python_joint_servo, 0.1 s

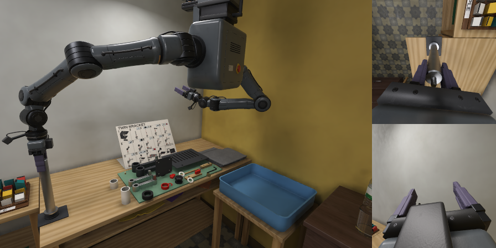R joints -43 20 -10 138 19 20 3, 376 -237 1286, 92 8 39, 6 -100 6, 94. L joints 76 61 -109 54 -60 11 -32, 469 612 1008, 1 1 -100, 87 -50 1, 35. Torso joints 718. Base. Camera -407 881 1394, 53 -81 -26, -83 -55 2
right.servo_j([-0.759, 0.342, -0.175, 2.403, 0.324, 0.345, 0.052])
right.gripper.move(0.094)
left.servo_j([1.325, 1.058, -1.899, 0.945, -1.041, 0.199, -0.559])
left.gripper.move(0.035)
torso.move(0.718)
base.move(0.000, 0.000, 0.000)

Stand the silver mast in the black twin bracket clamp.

right.servo_j([-0.758, 0.341, -0.176, 2.402, 0.324, 0.345, 0.052])
left.servo_j([1.321, 1.053, -1.899, 0.935, -1.038, 0.202, -0.562])
left.gripper.move(0.000)
